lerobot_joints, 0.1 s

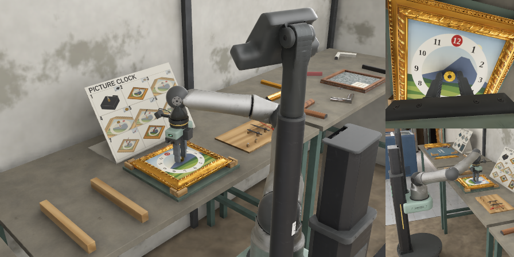R joints 63 73 104 104 -70 99 -152, 515 -87 50, 0 0 -100, 27 -96 0, 31. Torso joints 338. Base. Camera -457 782 764, 65 -63 -42, -70 -71 -3
{"j1.pos": 63.2, "j2.pos": 73.5, "j3.pos": 103.7, "j4.pos": 103.6, "j5.pos": -70.4, "j6.pos": 98.9, "j7.pos": -151.8, "grip.pos": 29, "t1.pos": 337.9, "forward.pos": 0.0, "left.pos": 0.0, "turn_left.pos": 0.0}

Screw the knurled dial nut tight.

{"j1.pos": 63.0, "j2.pos": 74.1, "j3.pos": 104.2, "j4.pos": 103.5, "j5.pos": -70.8, "j6.pos": 99.7, "j7.pos": -153.5, "grip.pos": 29, "t1.pos": 337.8, "forward.pos": 0.0, "left.pos": 0.2, "turn_left.pos": 0.0}
